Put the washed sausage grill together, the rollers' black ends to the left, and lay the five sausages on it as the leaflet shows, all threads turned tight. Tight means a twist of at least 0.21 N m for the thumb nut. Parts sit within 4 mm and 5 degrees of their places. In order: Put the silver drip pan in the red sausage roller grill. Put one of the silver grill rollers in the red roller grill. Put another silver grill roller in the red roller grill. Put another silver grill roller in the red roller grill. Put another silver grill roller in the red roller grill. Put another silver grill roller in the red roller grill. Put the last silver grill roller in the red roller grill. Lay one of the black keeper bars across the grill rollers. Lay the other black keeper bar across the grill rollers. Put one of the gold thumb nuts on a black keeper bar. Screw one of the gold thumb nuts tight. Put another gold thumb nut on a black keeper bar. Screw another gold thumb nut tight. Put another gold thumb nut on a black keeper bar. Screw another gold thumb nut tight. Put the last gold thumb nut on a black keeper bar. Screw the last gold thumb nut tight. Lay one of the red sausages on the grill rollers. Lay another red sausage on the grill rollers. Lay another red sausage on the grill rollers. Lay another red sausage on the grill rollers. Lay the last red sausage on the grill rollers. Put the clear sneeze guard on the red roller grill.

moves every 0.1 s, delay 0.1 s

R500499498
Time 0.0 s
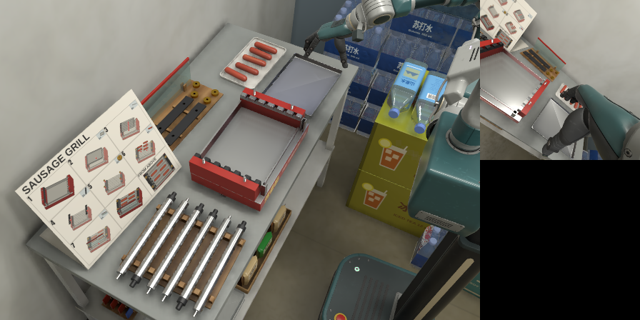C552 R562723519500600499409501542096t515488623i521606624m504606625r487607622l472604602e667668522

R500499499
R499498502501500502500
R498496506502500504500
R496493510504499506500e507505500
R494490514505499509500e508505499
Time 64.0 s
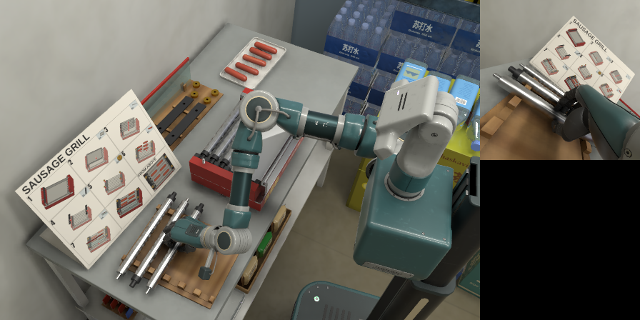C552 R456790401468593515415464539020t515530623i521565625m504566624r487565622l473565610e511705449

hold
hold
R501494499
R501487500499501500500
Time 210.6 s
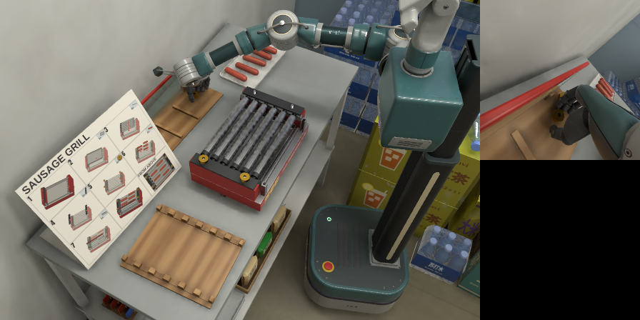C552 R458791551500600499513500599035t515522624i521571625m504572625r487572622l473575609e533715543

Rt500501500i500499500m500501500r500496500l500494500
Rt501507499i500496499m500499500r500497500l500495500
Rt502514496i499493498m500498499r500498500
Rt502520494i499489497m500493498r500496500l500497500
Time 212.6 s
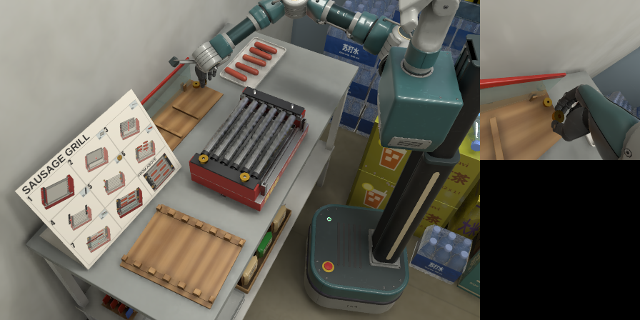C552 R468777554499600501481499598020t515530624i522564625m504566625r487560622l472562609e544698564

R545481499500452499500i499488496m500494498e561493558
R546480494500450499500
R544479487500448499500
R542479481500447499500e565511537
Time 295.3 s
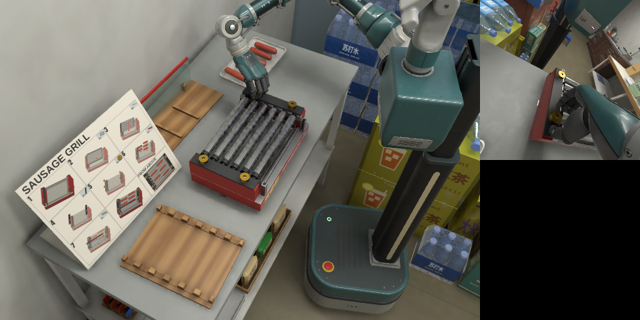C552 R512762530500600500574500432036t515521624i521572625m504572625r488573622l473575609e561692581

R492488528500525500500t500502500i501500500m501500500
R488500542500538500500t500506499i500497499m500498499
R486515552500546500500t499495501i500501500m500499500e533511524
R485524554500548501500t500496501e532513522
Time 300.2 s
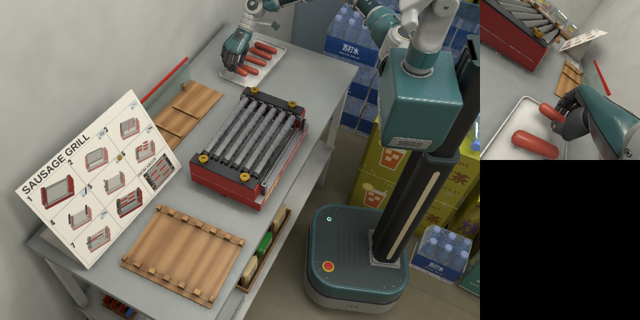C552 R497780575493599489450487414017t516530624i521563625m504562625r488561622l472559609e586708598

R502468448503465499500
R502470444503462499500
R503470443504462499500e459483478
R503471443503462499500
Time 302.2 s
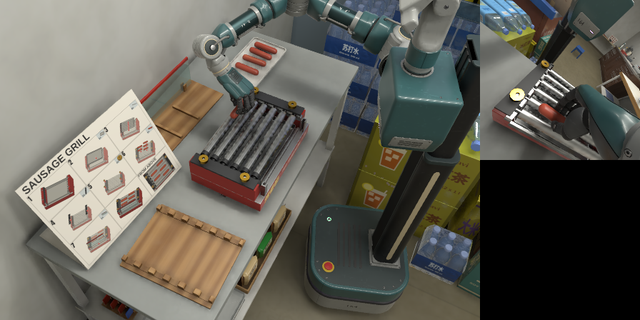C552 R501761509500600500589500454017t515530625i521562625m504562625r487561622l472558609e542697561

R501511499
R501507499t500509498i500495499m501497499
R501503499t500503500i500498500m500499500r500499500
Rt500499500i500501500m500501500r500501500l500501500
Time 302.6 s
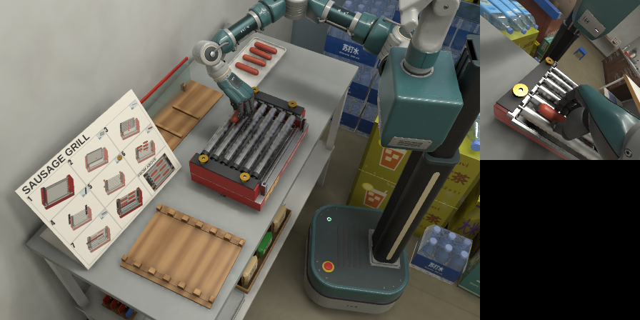C552 R501765509500600501590500457017t515530625i521562626m504562625r487561622l472558609e542699560

Rt500499500i500502500r500502500l500502500
Rt500499500i500502500m500502500r500503500l500503500
Rt500498500i500503500m500503500r500503500l500503500
Rt500495500i500506500m500506500r500507500l500507500
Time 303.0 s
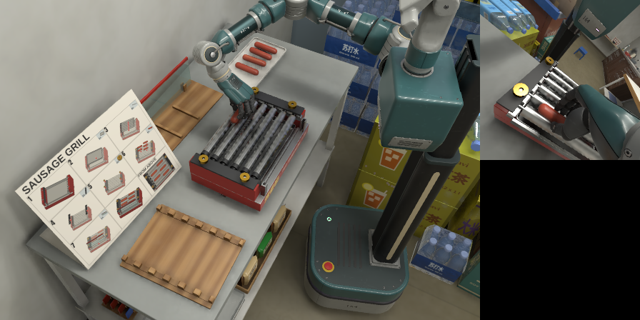C552 R501766509500600501590500457021t515527625i522564626m504563625r487563622l472560609e541699560

Rm500506500r500507500l500508500
Rt500498500l501508500
Rl500507500
hold
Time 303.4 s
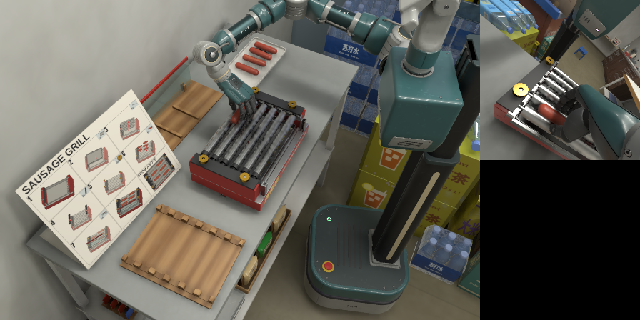C552 R501766509500600501590500457031t515523625i522570626m504570626r487570622l473569609e541699560

hold
Ri499500500
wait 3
R501495499
R501490500500501500500t500499500i500501500m500501500r500501500l500501500
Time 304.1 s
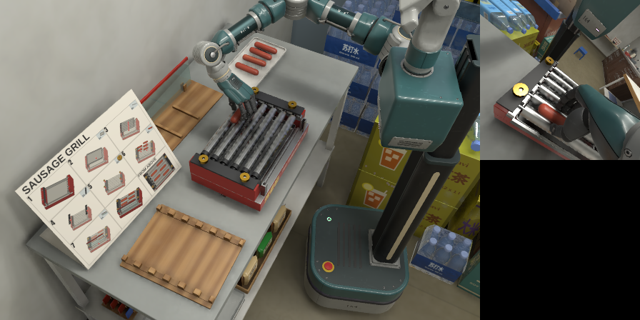C552 R501766509500600501590500457031t515524625i521570626m504570626r487570622l472573609e542699560

R502483506500505501500
R503479516500511501500
R504481534500521500500
R505487548499529500500
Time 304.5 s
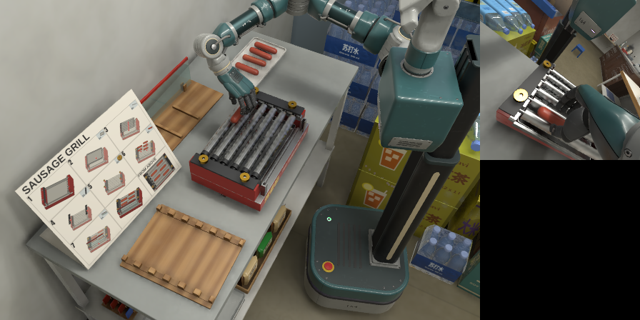C552 R501760512499600501587501450033t515523625i521571626m504571626r487571622l472573609e544696564

R506495558499535500500
R507501561500538500500
R507509561500538500500e546505539
R507516559500537500500
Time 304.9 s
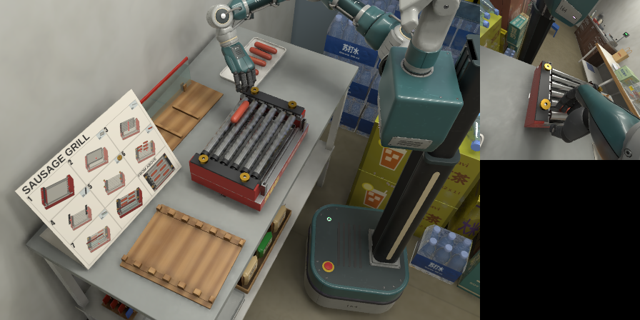C552 R503758537500600500550501413033t515523625i521571626m504571626r487571622l472573609e565697586

R506522557500536500500
R506526557500536500500
R506528557500535500500
R506529557500535500500
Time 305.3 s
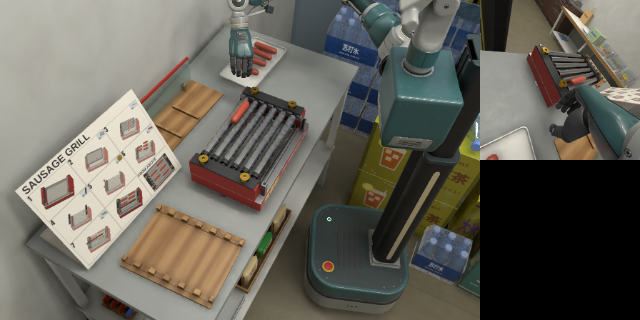C552 R505765557500600500508500400033t515523625i521571626m504571626r487571622l472573609e578701594

R506527555501534501500
R506525551501531501500
R505519538501524501500
R503512524500516500500
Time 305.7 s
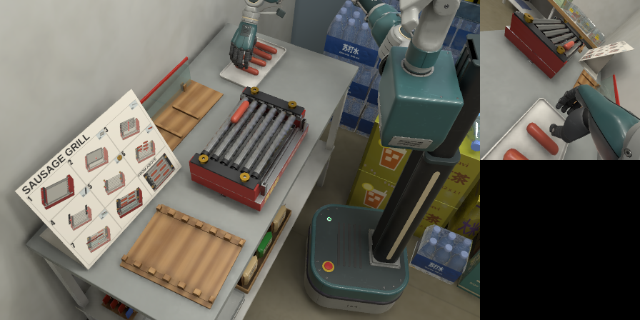C552 R506777580500600500462500408033t515523625i521571626m504571626r487571622l472573609e591706600

R501505510500508500500
R501501503
hold
hold
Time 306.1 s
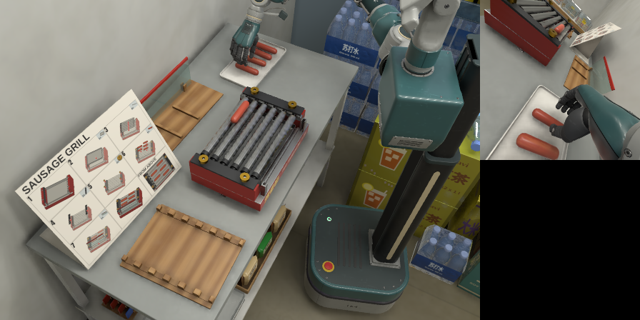C552 R507780587500600500448500415033t515523625i521571626m504571626r487571622l472573609e594708601

hold
hold
hold
R501498499
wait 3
R500503499
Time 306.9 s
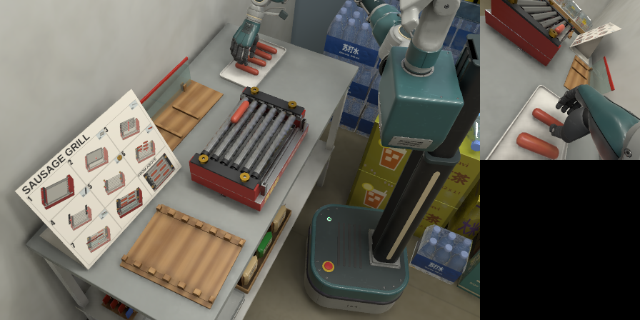C552 R507780587500600500448500414033t515523625i521571626m504571626r487571622l472573609e594708601

R501508499
R501515499e494501498
R501518499
R500517499
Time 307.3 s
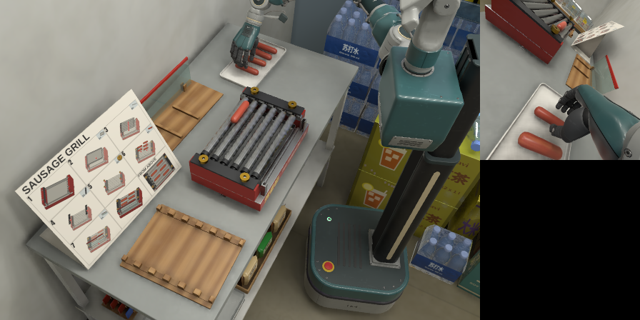C552 R507784587500600500448500414033t515523625i521571626m504571626r487571622l472573609e593708600

R501515499
R501509499
R501505499
hold
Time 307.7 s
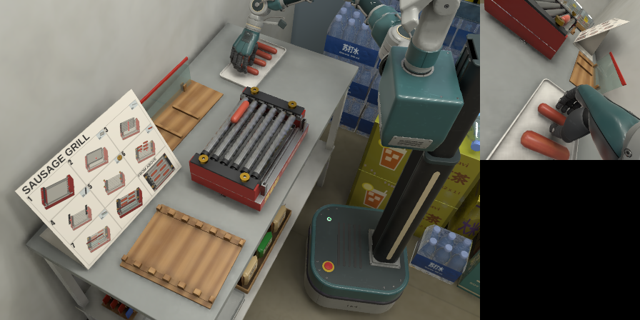C552 R507790587500600500448500414033t515523625i521571626m504571626r487571622l472573609e591710600

R501500499
hold
Rt500508500i500493500m500494500r500494500l500495500
Rl500490500
Rt500508499i500493499r500494500l500493500
Rt500505499i500494499m500494499r500494500l500494500
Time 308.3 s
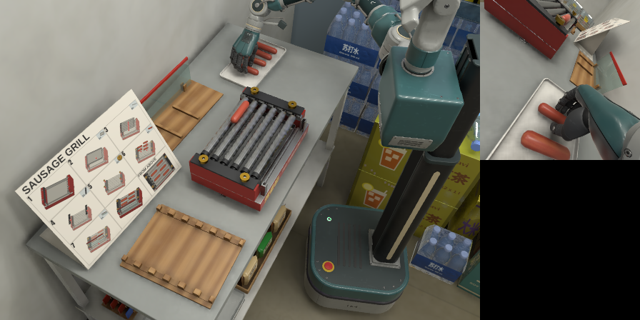C552 R507790587500600500448500414023t515528625i521566626m504567626r487567622l472569610e591710600

Ri500497499m500499499r500493500l500495500
Rt501508498i500495499m500499499
Rt501513496i500494498m500499499r500498499
Rt501514496r500497499
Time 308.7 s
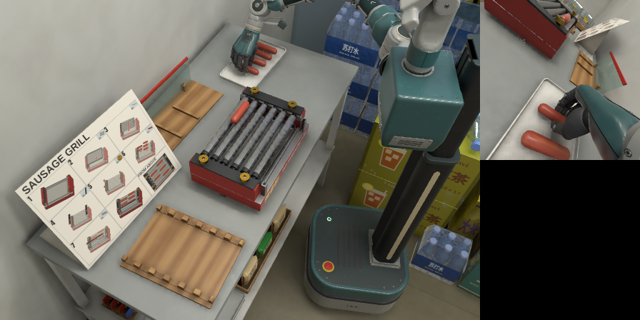C552 R507790587500600500448500414018t516530625i521563625m504564625r487561622l472561610e591710600

Ri500493498m500498499
Rt500511497r501497499
hold
Rt499511497
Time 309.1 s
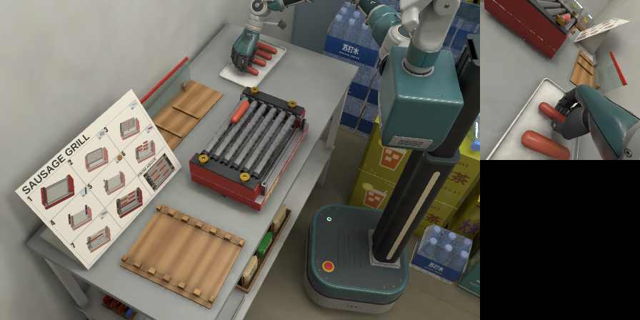C552 R507790587500600500448500414017t516532624i521564625m504563624r487561622l472561610e591710600

Rr500498499
hold
R501494499
R501488498
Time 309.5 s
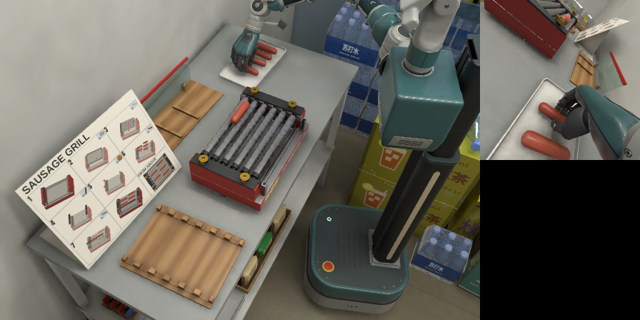C552 R507790587500600500448500414017t516532624i521563625m504563624r487561622l472561610e591709600

R500478494501499500500
R499470487501496500500
R497466473500489500500
R496467460500483500500
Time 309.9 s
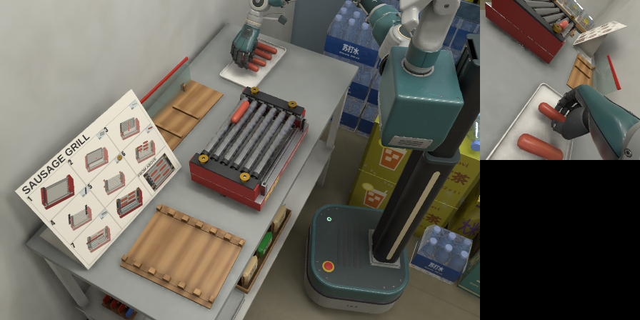C552 R507783585500600501450501413017t516532624i521563625m504563624r487561622l472561610e593707600

R494469449500479500500
R493470444500477500500
R493470442500476500500e468484487
R493470442500476500500e468484485
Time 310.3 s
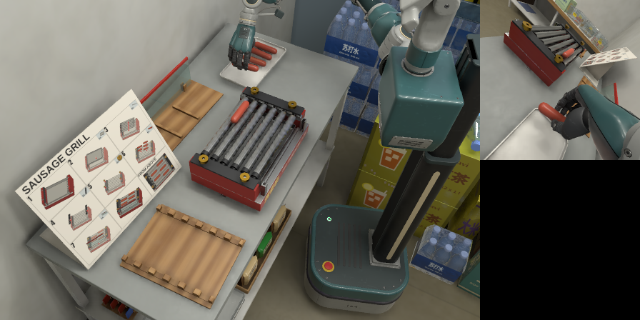C552 R504770567500600501475501403017t516532624i521563625m504563624r487561622l472561610e587703598

R493471442500476500500e465486482
R494473442500476499500e463489479
R493477441500475499500e460488474
R493483440500475500500e458491470
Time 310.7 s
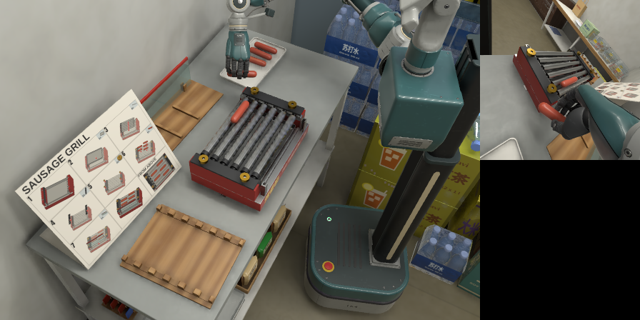C552 R501758541500600501513501401017t516532624i521563625m504563624r487561622l472561610e569696588

R492490438499474500500e457493465
R492495437500474500500e455499460
R492498435500473500500e455501454
R493500435500473500500e457503449
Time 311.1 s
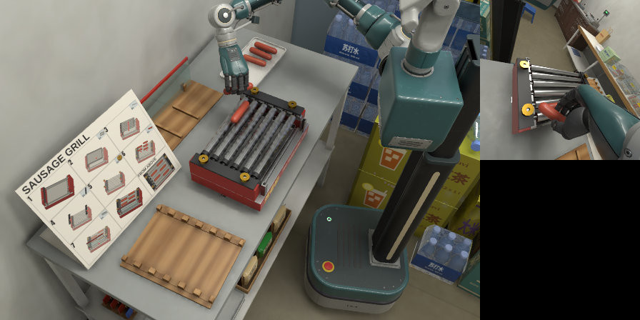C552 R499754520500600501544501410017t516532624i521563625m504563624r487561622l472561610e556694577

R493500435500473500500e459504443
R493501436500473500500e463505438
R493505441500475500500
R494509448500478500500t498511497m501498500
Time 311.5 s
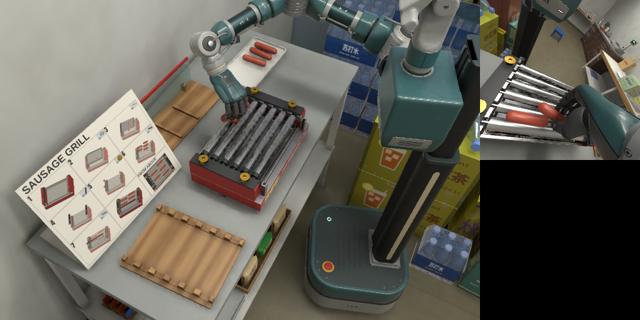C552 R495754494500600501574500433017t516532624i521563625m504563624r487561622l472561610e539695555

R496511463500485501500
R499511477500491501500
R500506491500496501500
hold
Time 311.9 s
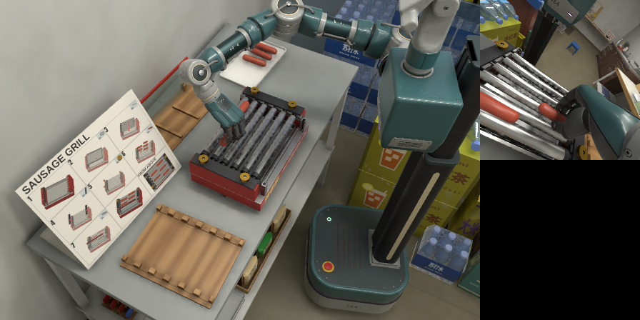C552 R493759478500600500588500452017t515531624i521563625m504563625r487561622l472561610e532698537

hold
hold
R501500499
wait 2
R501501499
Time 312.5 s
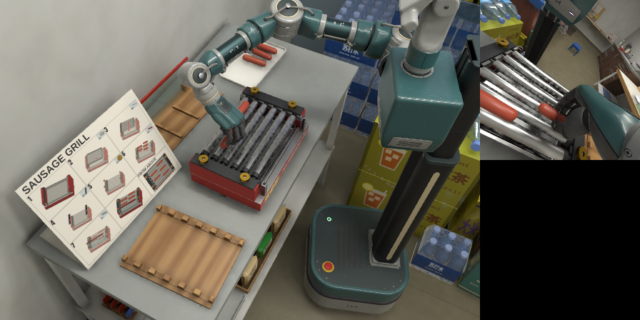C552 R493759477500600500588501453017t515531624i521563625m504563625r487561622l472561610e532699536

hold
hold
hold
R501503499501499499500
R501507498502498499500
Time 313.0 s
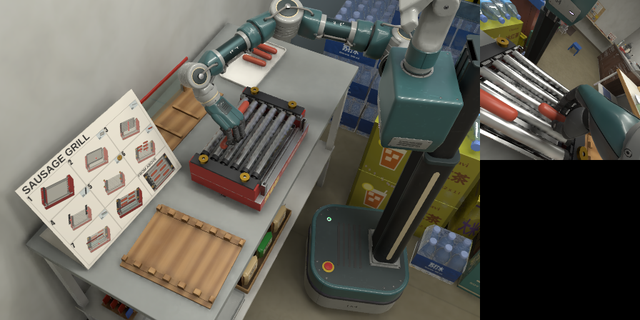C552 R493760477500600500588501453017t515531624i521563625m504563625r487561622l472561610e532699535

R501511498503497499500
R501512498503497499500
R501510499t500511497
R501507499t500508498i500495499
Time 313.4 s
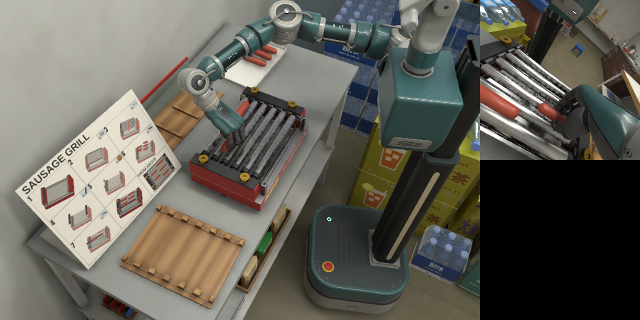C552 R493764477501600504590501456017t515531624i521563625m504563625r487561622l472561610e531701533

R501503499t500503500i500498500m500499500r500499500
Rt500499500i500501500m500501500r500501500l500501500
Rt500499500m500502500r500502500l500502500
Rt500499500i500502500m500503500r500503500l500503500
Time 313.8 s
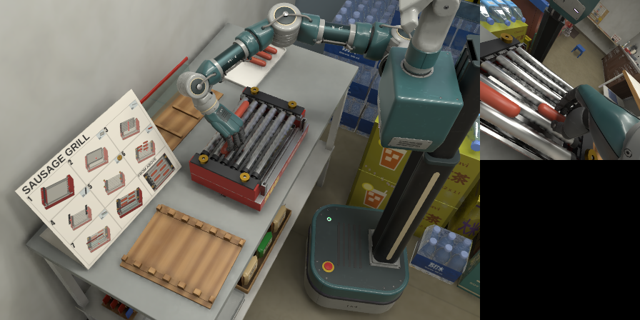C552 R493766477501600504590500456018t515530625i521564626m504563625r487562622l472561610e531702532

Rt500498500i500503500m500503500r500503500l500503500
R501500499t499494499i500506500m500505500r500507500l500507500
Ri500504499r500507500l501509500
Ri500503500r500505500l500508500
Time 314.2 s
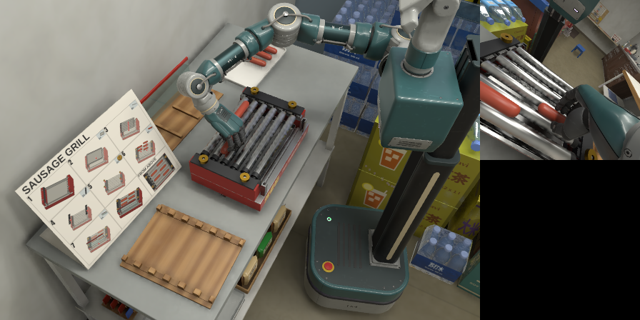C552 R493766477501600504590500456025t515527625i521567626m504567625r487566622l472565610e531702532

Rt500499500
hold
hold
R501495499
R501490500t500499500m500501500r500501500
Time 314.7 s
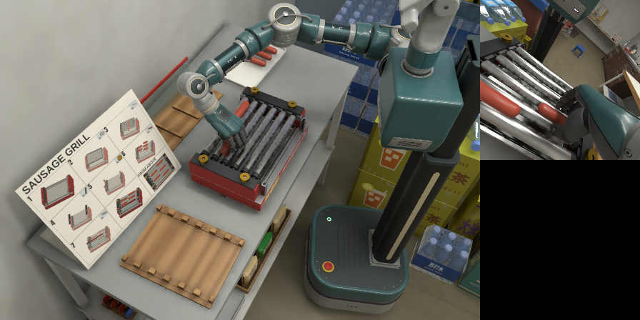C552 R493766477501600504590500456031t515524624i521570626m504570625r487571622l472573610e531702532

R503482508500503500500
R505479519500508500500
R508481537499515501500
R510487552499520501500
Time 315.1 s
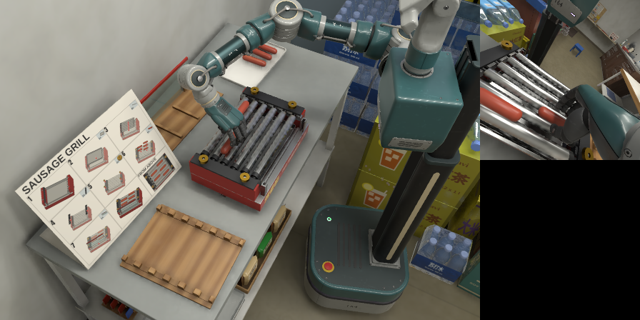C552 R494759482501600504587501450032t515523624i521570626m504571625r487572622l472573610e534697542

R512494564499524500500
R513498566499525500500e536494564
R513500567500526500500
R513499566500525500500
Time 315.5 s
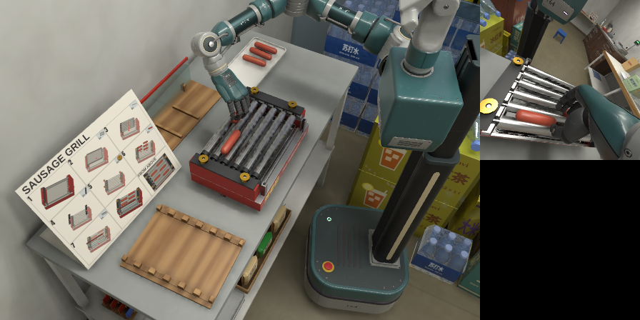C552 R498757504501600502569501428032t515523624i521570626m504571625r487572622l472573610e544695563

R513500565500525500500
R513501564499525500500
R512506562500524501500
R512511561500523501500
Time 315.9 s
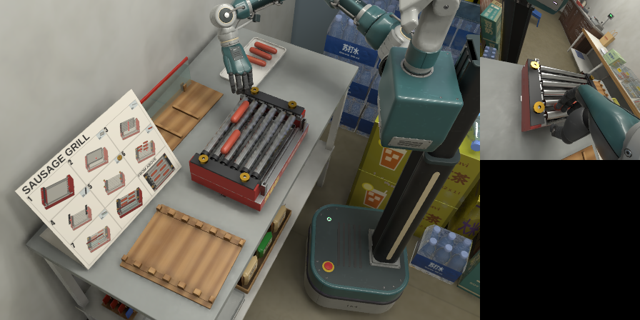C552 R502757531502600501540500408032t515523624i521570626m504571625r487572622l472573610e562696583

R512517559500523500500e539510525
R512520559500523500500e537511521
R511523559500523501500e536513518
R512524559501522501500e533515515
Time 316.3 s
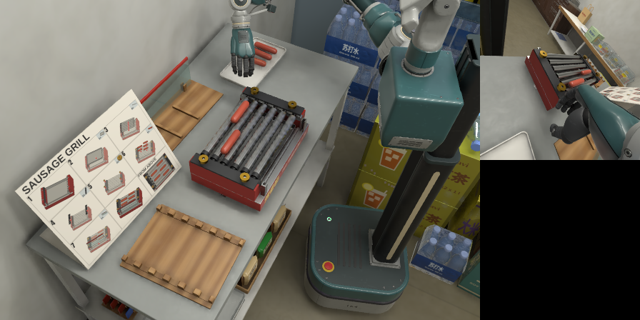C552 R507764559501600500504500400032t515523624i521570626m504571625r487572622l472573610e583701596

R512524559501522500500e529511511
R512523559501522500500
R511522557500522501500
R511521553500521501500
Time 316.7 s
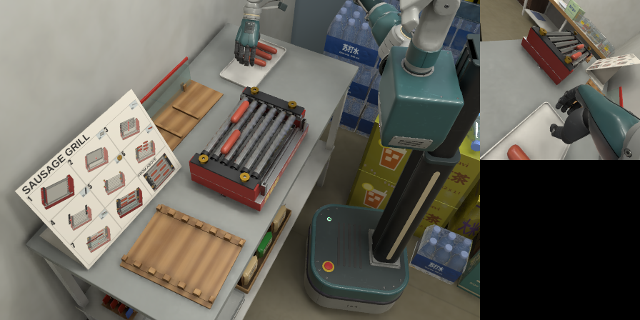C552 R511774583501600500473500404032t515523624i521570626m504571625r487572622l472573610e594706600

R509516540501516501500
R506510526501511500500
R503504512501505500500
hold
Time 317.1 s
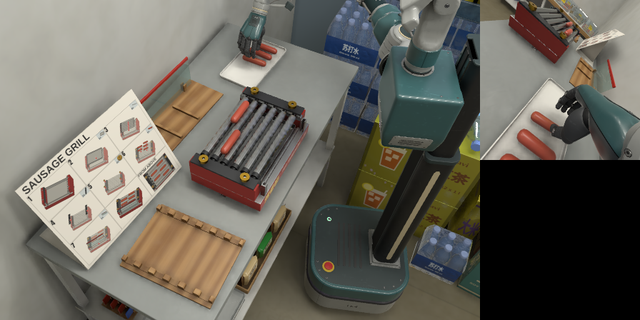C552 R514780598500600500453500411033t515523624i521570626m504571625r487572622l472573610e597708601

hold
hold
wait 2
R501498498
hold
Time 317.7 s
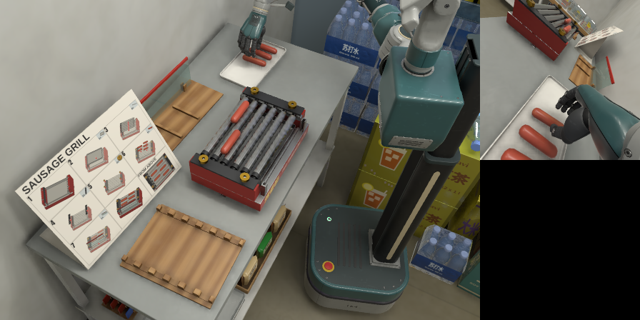C552 R514780599500600500453500412033t515523624i521570626m504571625r487572622l472573610e597708601

hold
hold
R501503499
R501508499
R501514499500501500500
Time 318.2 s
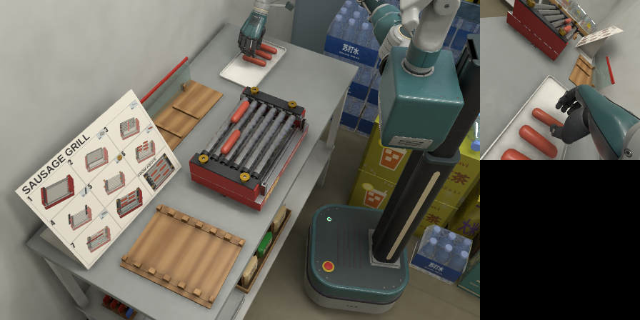C552 R514781599500600500453500412033t515523624i521570626m504571625r487572622l472573610e597708601

R502518499
R502517500
R502514500
R501509499
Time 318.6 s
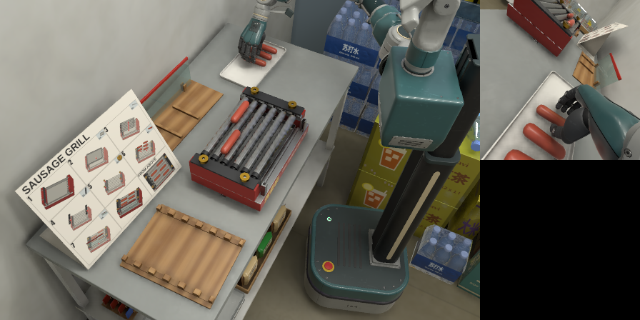C552 R514788599500600500453500412033t515523624i521570626m504571625r487572622l472573610e596710601

R501505498
hold
R501500499
Rt500503500i500496499m500498500r500496500l500498500
Rt500508500i500494499m500492500r500494500l500492500
